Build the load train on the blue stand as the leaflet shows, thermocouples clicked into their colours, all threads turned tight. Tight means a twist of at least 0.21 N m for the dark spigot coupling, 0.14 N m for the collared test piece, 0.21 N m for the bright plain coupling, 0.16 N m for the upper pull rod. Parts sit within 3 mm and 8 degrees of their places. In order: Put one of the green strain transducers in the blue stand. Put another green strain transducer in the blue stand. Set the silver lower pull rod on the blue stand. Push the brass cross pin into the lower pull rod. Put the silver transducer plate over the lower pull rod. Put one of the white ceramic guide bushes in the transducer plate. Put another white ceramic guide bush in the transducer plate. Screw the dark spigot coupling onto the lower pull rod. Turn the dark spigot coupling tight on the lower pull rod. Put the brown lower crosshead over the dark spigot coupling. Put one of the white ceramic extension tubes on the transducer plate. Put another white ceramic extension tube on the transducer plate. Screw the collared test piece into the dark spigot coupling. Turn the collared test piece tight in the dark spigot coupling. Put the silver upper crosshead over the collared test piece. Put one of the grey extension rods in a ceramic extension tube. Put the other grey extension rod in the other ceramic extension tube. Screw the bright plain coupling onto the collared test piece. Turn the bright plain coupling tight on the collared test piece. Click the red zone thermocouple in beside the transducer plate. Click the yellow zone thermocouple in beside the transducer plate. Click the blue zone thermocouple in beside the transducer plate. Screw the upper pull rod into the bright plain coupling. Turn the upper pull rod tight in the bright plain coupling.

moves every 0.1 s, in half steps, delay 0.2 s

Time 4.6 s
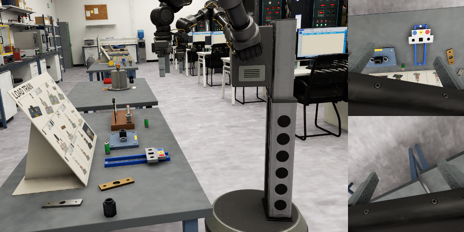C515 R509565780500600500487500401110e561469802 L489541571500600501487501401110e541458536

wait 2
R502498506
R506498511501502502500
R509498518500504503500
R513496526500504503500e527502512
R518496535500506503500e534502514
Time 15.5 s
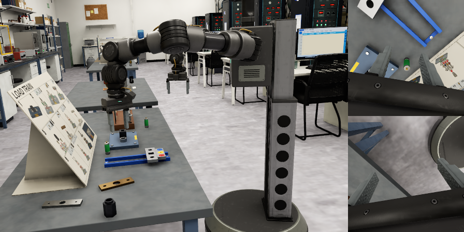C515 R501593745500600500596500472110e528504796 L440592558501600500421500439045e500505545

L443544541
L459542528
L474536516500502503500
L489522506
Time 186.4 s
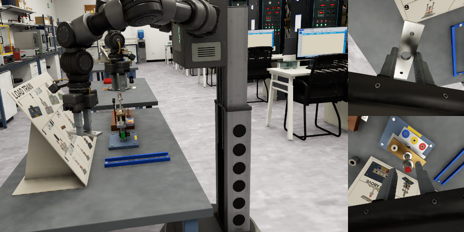C515 R436561609501600500582500443029e418471662 L428572497499600500540500592030e480481474

R465514600e489500598 L536458605500534497500e473458524
R465522600500500500500e492510599 L533466605502532499500e465452533
R465524597 L533470605502532499500e457456542
R467528596 L531474606502532499500
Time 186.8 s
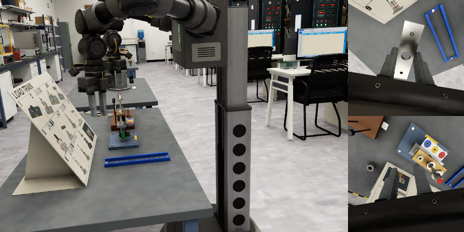C515 R430561626501600500582500443028e417466679 L435564514500600500557500582030e478474477

R467532593501502502500 L528476608502532499500
R471536585 L524480609500532497500
R475538574 L522482611500532497500
R481538553 L519486610502532499500e434474587
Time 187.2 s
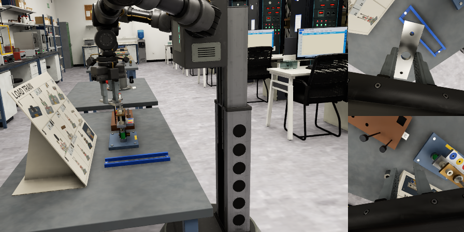C515 R422568648500600500582500442028e417470700 L442558538499600500576500565030e468467486

R486534534 L518488609502530499500
R494520515 L515490608500528500500
L512492611500528500500
R500500500 L508496612500528500500
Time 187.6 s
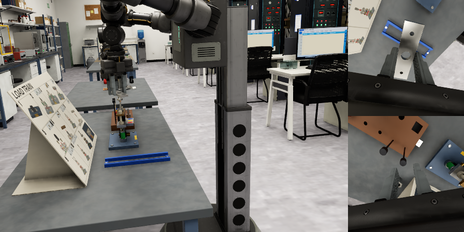C515 R418576658500600500582500442028e418476711 L445556561500600500589500546030e454462503

L505498611502526499500e456494612
L502502611502524499500e464496611
L498504609501522502500e470502609
L495508599501520502500e478508600
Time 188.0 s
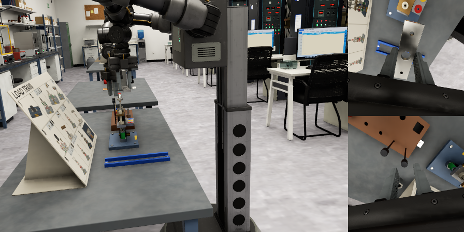C515 R418576658500600500582500442028e418477711 L447555584501600500596499528030e443460526

L494512585500516500500e484512585
L491516566500512500500e487516564
L494518546501508502500e491516543
L496512524501506502500e496510524
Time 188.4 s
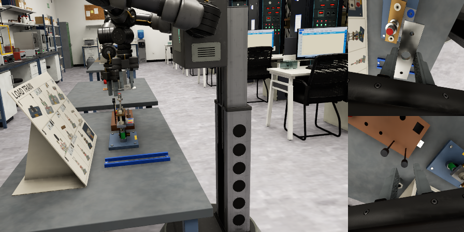C515 R418576658500600500582500442028e418477711 L446558604501600499599499515030e438461548

Le499502508
hold
L502498499
hold
